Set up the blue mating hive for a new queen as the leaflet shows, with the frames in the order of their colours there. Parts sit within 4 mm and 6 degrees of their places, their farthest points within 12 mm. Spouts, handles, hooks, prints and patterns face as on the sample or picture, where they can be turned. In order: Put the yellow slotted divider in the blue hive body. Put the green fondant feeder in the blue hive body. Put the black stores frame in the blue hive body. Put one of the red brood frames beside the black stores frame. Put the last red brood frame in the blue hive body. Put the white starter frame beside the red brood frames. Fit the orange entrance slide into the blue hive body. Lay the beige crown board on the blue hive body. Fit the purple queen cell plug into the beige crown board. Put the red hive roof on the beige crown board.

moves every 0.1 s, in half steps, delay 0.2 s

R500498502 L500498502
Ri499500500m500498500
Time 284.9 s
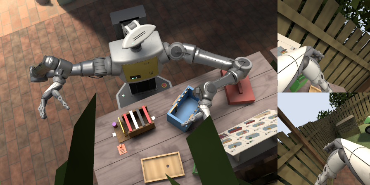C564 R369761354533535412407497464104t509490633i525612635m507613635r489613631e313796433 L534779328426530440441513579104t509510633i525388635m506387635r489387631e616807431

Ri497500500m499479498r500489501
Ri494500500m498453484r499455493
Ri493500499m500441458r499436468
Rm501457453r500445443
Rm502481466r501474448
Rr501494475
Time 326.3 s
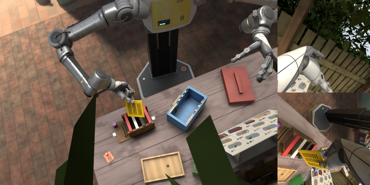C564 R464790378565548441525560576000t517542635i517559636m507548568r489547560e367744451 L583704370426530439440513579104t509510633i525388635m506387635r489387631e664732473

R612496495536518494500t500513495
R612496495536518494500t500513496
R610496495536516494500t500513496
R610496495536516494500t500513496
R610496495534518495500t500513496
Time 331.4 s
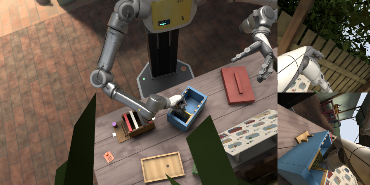C564 R530823375551578463559500581000t517542634i517559636m507548568r489547560e418780411 L583704370426530439440513579104t509510633i525388635m506387635r489387631e664732473

Rt499513496
Rt498513496
Rt499507498i501493498
Rt500500499i500499500
Rt500499500i500501500
hold
Rt500499500i500501500
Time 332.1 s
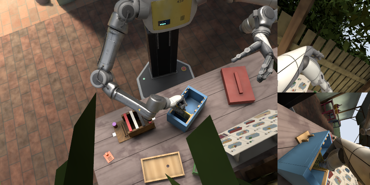C564 R530823375551578463559500581000t517541635i517559636m507548568r489547560e418781411 L583704370426530440440513579104t509510633i525388635m506387635r489387631e664732473

Ri500501500
Rt499495499i499505499m500500501
Rt499493499i499508499m500501504r500498505
Rt499494500m500500505
Rt500497500i500504500m500498508r500499506
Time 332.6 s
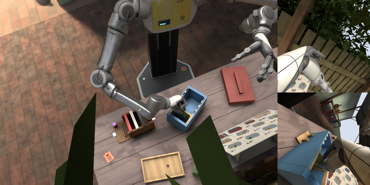C564 R530823375551578463559500581002t516538634i517562636m507549568r489547560e418781411 L583704370426530439440513579104t509510633i525388635m506387635r489387631e664732473

Ri500501500m500498506r500499506
Rm500500504r500499505
Rm500500502r500499504
Rm500500502r500499502
hold
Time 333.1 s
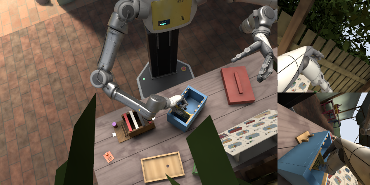C564 R530823375551578463559500581008t516533634i517568635m507548577r489544570e418781411 L583704370426530439440513579104t509510633i525388635m506387635r489387631e664732473

Rm500500502
hold
R498490502
R498474502
R502454492500504500500e503486488
R505442476500510500500
R510452458500520498500
R515474437500532498500
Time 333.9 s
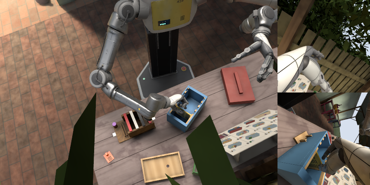C564 R530819374551578462559500581008t516533634i517568635m507547580r489543571e417779410 L583704370426530439440513579104t509510633i525388635m506387635r489387631e664732473

R519492427502538496500
R521500423500540496500
R521502423500540496500
R519502423500540496500
R519500423500540496500
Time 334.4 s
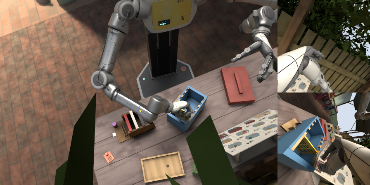C564 R534813357541577451578498562008t516533634i517568635m507547580r489543571e422775405 L583704370426530439440513579104t509510633i525388635m506387635r489387631e664732473

R521502423500540496500
R521500421500540496500
R521502421500540496500
R521500421500540498500
R523500421500540498500
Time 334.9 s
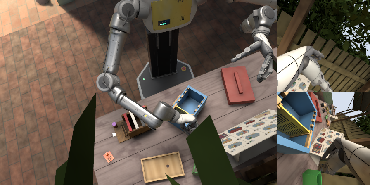C564 R539814336524577441595495531008t516533634i517568635m507547580r489543571e431773400 L583704370426530439440513579104t509510633i525388635m506387635r489387631e664732473

R521500421500540496500
R521502421498542496500
R519500425498540498500
R519500429500536498500
R515500441500530498500
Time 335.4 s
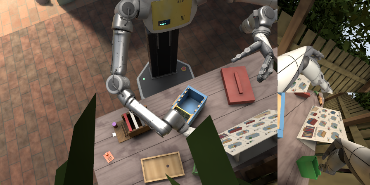C564 R543814315504577437600492497008t516533634i517568635m507547580r489543571e446770394 L583704370426530439440513579104t509510633i525388635m506387635r489387631e664732473

R510500458498522498500
R505500476498514500500
hold
hold
hold
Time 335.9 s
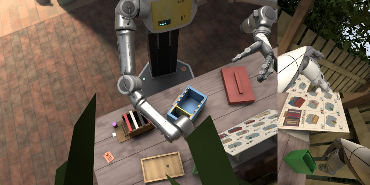C564 R547815301491578438596490474008t516533634i517568635m507547580r489543571e460767391 L583704370426530439440513579104t509510633i525388635m506387635r489387631e664732473

hold
hold
hold
R496496504
hold
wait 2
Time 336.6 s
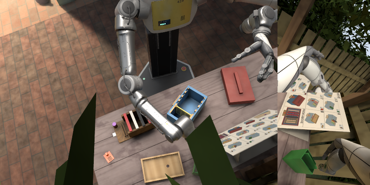C564 R547815301490577437596491473008t516533634i517568635m507547580r489543571e460767391 L583704370426530439440513579104t509510633i525388635m506387635r489387631e664732473

R498510504
R498522504t500505499i500495499m500500499r500500499
R498532504500500498500t500501500i500499500m499500500r500500501
R498532502t500502500i500498500r500500501
R496528502t500505499i501496499m500500499r500500499
